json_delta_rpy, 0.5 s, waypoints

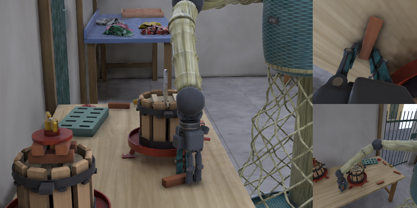R 755 315 745, 0 0 -100, 3 -100 0, 44. Base. Camera 1421 1436 1363, -42 -86 -29, -90 44 0

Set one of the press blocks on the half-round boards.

{"arm": {"position": {"x": -0.5, "y": 0.5, "z": -0.5}, "rotation": {"roll": 0.1, "pitch": -0.1, "yaw": 0.0}, "grip": 0.00}}
